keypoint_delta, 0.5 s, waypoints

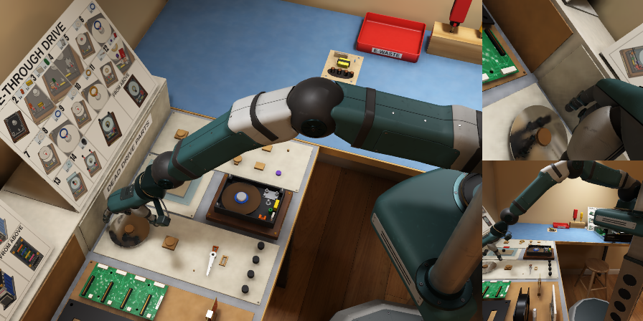R -255 1102 690, 1 100 8, -100 0 8, 71, tips 15 -12 123, 16 105 123, 6 43 74. Base. Camera 1145, 0 79 62, 100 0 0

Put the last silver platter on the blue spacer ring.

R492508497494500501503499499t500500500i500500500m500500500 B500500500
